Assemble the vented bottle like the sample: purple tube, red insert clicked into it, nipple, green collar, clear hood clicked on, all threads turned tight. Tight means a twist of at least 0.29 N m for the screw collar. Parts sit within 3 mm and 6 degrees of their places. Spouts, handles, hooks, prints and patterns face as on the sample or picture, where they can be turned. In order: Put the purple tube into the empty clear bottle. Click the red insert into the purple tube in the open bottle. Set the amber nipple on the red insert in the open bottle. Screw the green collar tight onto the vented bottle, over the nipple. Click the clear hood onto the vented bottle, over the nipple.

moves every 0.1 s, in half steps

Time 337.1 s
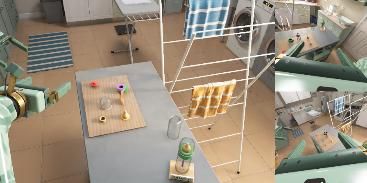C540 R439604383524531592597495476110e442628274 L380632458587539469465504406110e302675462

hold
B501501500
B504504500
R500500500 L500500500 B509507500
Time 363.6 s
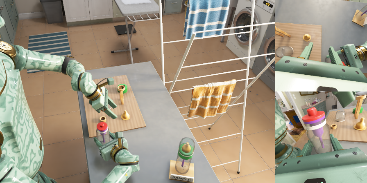C540 R461712424442522578580500559056e453683324 L478692444555583510513504401054e415669498

L531520560504468485500
L532524563502468484500
L535528568501470482500
L537534570501472482500
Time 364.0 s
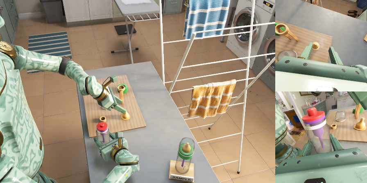C540 R461712424442522578580500559056e453683324 L485698459561575526537502407054e410671501

L525542551502478486500
L511546528501486490500
L504528509
L499508502501498498500
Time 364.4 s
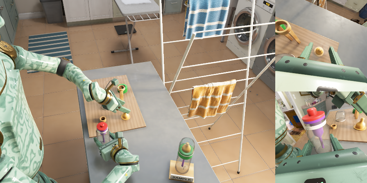C540 R461712424442522578580500559056e453683324 L488706465563571532545500411054e407674502

hold
L501500498
hold
hold
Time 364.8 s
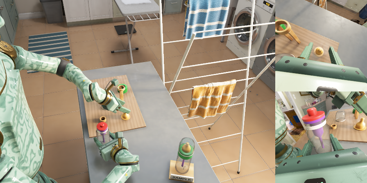C540 R461712424442522578580500559056e453683324 L488706465563571532545500411054e407674502

L501516498
L502534499
L502544501
L500544500
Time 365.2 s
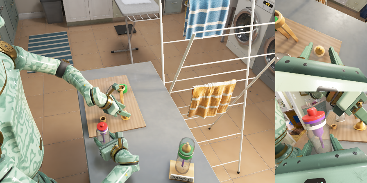C540 R461712424442522578580500559056e453683324 L488713465563571532545500411054e406675501

L498532499
L498520499
L500510500
hold
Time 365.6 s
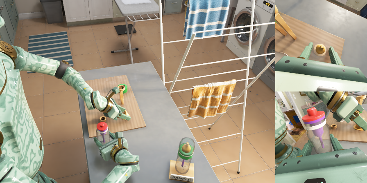C540 R461712424442522578580500559056e453683324 L488717465563571532545500411054e405677501

hold
L500498500500500500468
hold
hold
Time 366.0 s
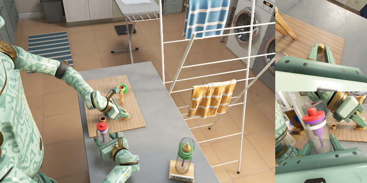C540 R461712424442522578580500559056e453683324 L488717465563571532545500411022e405677501

L498500499500500500497
L498500499500500500490
hold
L500500500500500500505
